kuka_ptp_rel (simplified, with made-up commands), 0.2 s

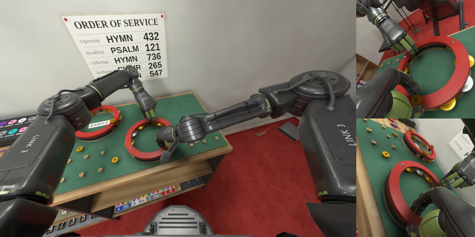R joints 101 21 -112 122 51 -48 66, 376 53 57, 4 0 -100, 59 81 2, 21, tips 16 29 124, 23 66 125, 6 64 125, -10 43 56, -22 42 51. L joints 87 20 -92 41 124 -101 -111, 543 162 72, -1 1 -100, 70 72 0, 19, tips 15 -30 124, 24 -63 125, 6 -66 125, -10 -42 56, -22 -41 51. Torso joints 347. Base. Head 0 46. Camera 105 1 517, 70 0 -72, 0 -100 0

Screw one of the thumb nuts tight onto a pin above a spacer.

R: PTP_REL {A1 0.53, A2 0.06, A3 0.19, A4 0.14, A5 0.67, A6 -0.02, A7 -0.17}
R: GRIP(6.5)
L: PTP_REL {A1 0.91, A2 9.52, A3 -1.15, A4 14.65, A5 3.02, A6 15.54, A7 20.45}
L: GRIP(23.6)
L: SET_thumb({thumb_x -0.5, thumb_y 6.8, thumb_z 0.5})
L: SET_index({index_x -0.2, index_y -4.4, index_z 0.3})
L: SET_middle({middle_x 0.0, middle_y -4.5, middle_z 0.4})
SET_torso({t1 -3.4})
